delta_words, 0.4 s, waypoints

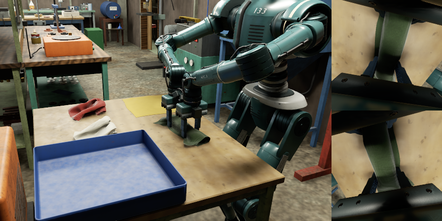R 49 503 1129, 1 100 0, -87 1 -49, 48. L 102 502 1034, 0 100 0, 88 0 47, 46. Base. Camera 518, 1 37 93, 100 -2 0

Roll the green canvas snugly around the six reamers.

R right 1 away 1 tipaway 0 close 2 L right 1 tipaway 0 close 2 B500500500
